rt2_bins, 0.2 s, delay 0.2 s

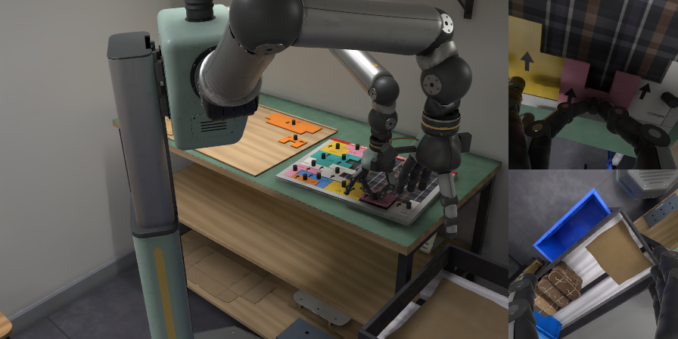R 382 -501 339, 0 0 -100, 0 100 0, 126, tips 0 -75 145, 23 74 147, 0 74 147, -23 74 147. L 506 2 50, -1 3 -100, 76 -65 -3, 7, tips 0 13 144, 23 -81 144, 0 -11 146, -23 -77 145. Base. Camera -60 -1249 873, 15 86 -48, 98 -20 -5

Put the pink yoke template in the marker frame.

0 128 128 128 128 128 128 0 128 128 128 128 128 128 128 128 128 128 128 128 127 128 126 128 128 128 255 128 128 128 128 128 128 128 128 128 128 128 128 128 128 128
